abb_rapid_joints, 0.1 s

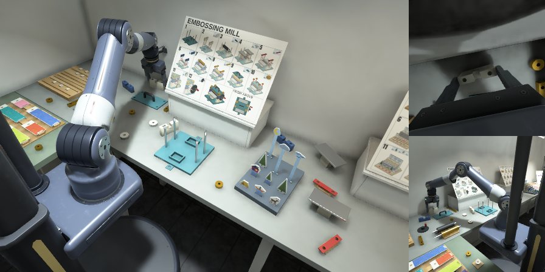R joints -25 63 45 -4 63 21, 664 268 33, 17 2 -99, 10 -100 0, 87. Torso joints 454. Base. Camera -207 -533 702, 65 37 -66, 53 -84 5
MoveAbsJ [-24.9,63.4,44.5,-3.6,62.6,20.7], vmax, fine, tool0;
g_MoveTo 86.7;
Set_torso [453.5];
Set_base [0.0,0.0,0.0];

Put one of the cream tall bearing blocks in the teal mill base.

g_MoveTo 73.0;
